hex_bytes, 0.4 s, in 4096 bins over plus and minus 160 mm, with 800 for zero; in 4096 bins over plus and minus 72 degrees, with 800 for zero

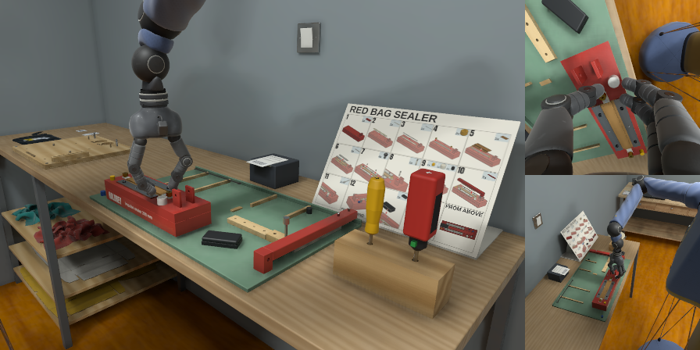R -232 290 851, 0 100 1, -93 1 -36, 27, tips 0 -26 177, 15 25 178, -15 24 178. Camera 406, 0 30 95, 100 0 0

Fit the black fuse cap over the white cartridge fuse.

8047FC7E2800800800D28800800800800800800800800800
